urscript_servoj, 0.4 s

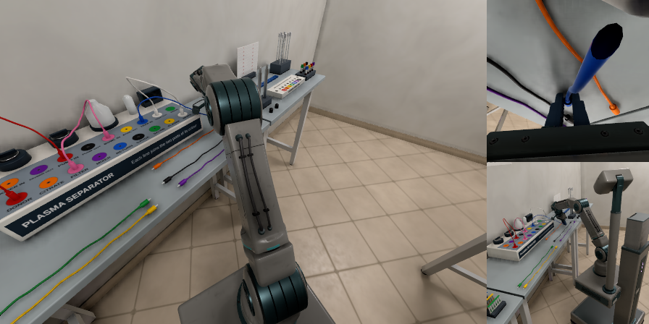R joints 9 34 0 73 -27 73 -86, 637 -188 15, -2 -44 -90, 100 -7 1, 12. Torso joints 285. Base. Camera -5 110 451, 64 -35 -69, -49 -87 0
servoj([0.1531, 0.5915, 0.0012, 1.2696, -0.4792, 1.2666, -1.5038])
rq_move(227)
set_torso([0.285])
set_base([0.000, 0.000, 0.0000])

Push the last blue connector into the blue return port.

servoj([0.1766, 0.5185, 0.0407, 1.2420, -0.3331, 1.3339, -1.4489])
rq_move(255)
set_base([0.000, 0.000, -0.0002])
